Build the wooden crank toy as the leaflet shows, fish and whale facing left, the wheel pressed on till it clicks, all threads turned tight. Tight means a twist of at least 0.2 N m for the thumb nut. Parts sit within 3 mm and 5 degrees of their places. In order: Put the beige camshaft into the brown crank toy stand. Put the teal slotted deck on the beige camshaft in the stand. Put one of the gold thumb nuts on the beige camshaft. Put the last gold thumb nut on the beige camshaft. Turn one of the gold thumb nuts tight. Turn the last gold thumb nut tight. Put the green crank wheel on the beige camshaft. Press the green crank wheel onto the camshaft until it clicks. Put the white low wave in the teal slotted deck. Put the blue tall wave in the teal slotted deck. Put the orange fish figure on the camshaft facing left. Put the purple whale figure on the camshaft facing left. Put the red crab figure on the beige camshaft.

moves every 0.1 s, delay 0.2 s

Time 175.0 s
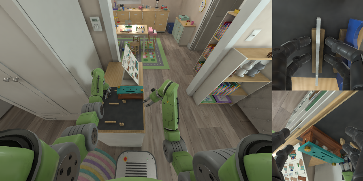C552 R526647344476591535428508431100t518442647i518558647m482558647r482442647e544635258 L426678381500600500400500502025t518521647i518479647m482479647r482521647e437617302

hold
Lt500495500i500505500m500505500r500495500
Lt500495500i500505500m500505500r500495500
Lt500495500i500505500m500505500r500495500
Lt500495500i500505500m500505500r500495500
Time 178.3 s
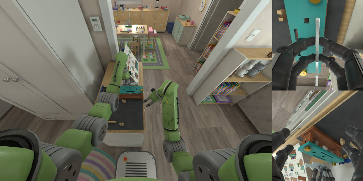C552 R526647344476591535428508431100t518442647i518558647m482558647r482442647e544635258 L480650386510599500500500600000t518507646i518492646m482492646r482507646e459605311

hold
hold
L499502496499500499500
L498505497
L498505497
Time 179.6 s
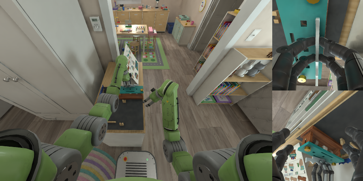C552 R526647344476591535428508431100t518442647i518558647m482558647r482442647e544635258 L480655387511599499500501600000t518507646i518492646m482492646r482507646e459607310

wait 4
L498499496
hold
hold
L499500496500500503500
L500501496500500506500
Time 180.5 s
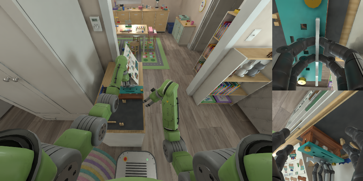C552 R526647344476591535428508431100t518442647i518558647m482558647r482442647e544635258 L479655387510599499500501600000t518507646i518492646m482492646r482507646e458607310

L500503496500500506500
L500504496500500505500
L499504496
L499503496
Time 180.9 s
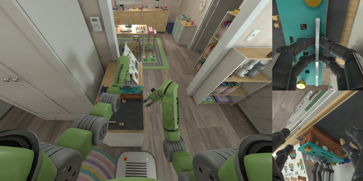C552 R526647344476591535428508431100t518442647i518558647m482558647r482442647e544635258 L479657387503600499500501600000t518507646i518492646m482492646r482507646e460607310

L499502496500500500500
hold
hold
Lt500479488i500532479m500532480r500469480
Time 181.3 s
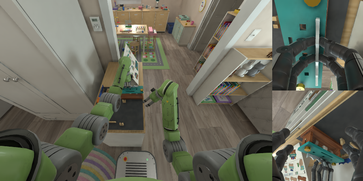C552 R526647344476591535428508431100t518442647i518558647m482558647r482442647e544635258 L480658387501600499500501600000t518507646i518492646m482492646r482507646e462606311

Lt500493497i500512495m500512495r500488495
Lt500501500i500500501m500499500r500501500
Lt500501500i500499500
Lt500501500i500499500m500499500r500501500
Lt500501499i500498499m500499499r500501499
Lt500505500i500495500m500495500r500506500
Lt500513500i500488500m500488500r500513500
Lt500515500i500486500m500490500r500514500
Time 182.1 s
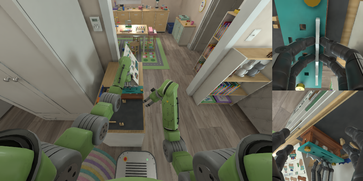C552 R526647344476591535428508431100t518442647i518558647m482558647r482442647e544635258 L480658387501600499500501600004t518509646i518489646m482489647r482510646e462606311

Lt500509500i500487500m500493500r500513500
Lt500501500i500491500m500496500r500504500
Li500494501m500497501r500499501
Li500497501r500497501
